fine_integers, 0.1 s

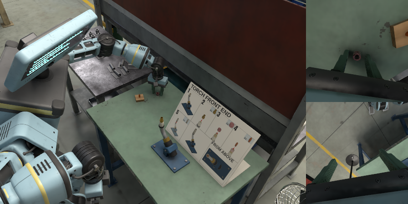R 278 -414 285, 0 0 -100, 0 100 0, 110. L 617 337 19, 0 -1 -100, -85 53 -1, 42. Base. Camera 380 -843 1090, 13 71 -69, 99 -17 0
27808,-41386,28544,4,31416,2,11000,61669,33707,1866,15138,-27491,164,4211,0,0,0

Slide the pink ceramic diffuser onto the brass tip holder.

27805,-41386,28547,4,31415,2,11000,61674,33704,1546,15143,-27501,166,4211,-5,15,1
